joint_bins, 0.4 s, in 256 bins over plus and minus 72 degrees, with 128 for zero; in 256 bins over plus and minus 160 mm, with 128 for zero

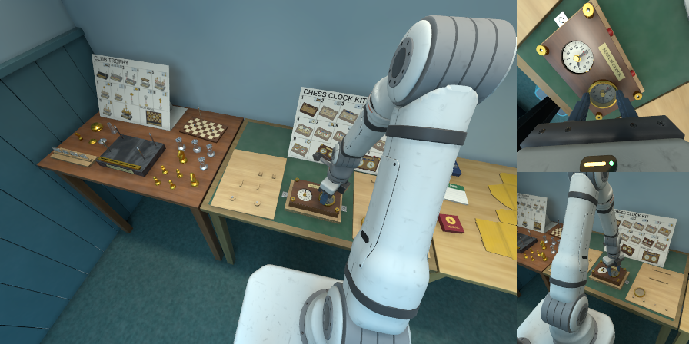R joints -2 32 128 -1 20 125, 465 10 73, 1 0 -100, 84 -54 1, 49. Torso joints 520. Base. Camera -6 166 764, 60 13 -79, 21 -98 0

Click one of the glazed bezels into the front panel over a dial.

128 130 128 128 127 128 112 127 128 128 128
